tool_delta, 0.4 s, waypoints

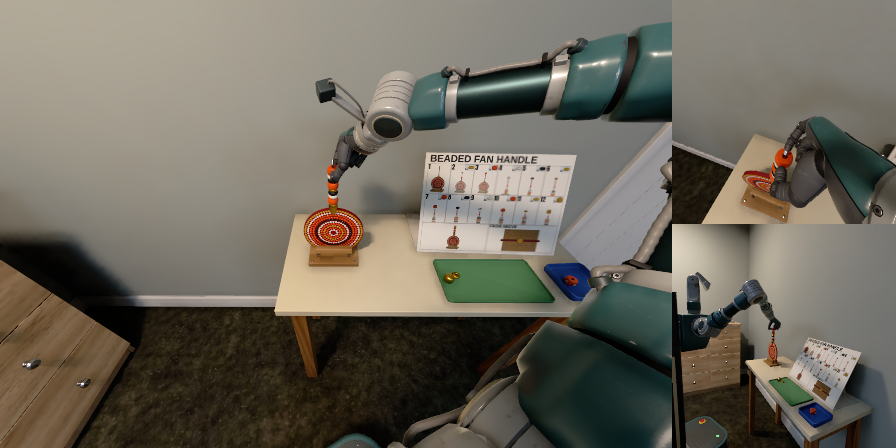R -8 270 470, -43 90 1, 3 0 100, 15, tips 17 26 107, 17 67 108, 6 45 62, -10 43 56, -22 42 51. Base. Head -25 42. Camera 555, 0 67 74, 100 0 0

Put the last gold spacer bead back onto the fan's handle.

R439494481500500499507t499495500i499506500m500499506r500498506l500499504 B500500500 E501500
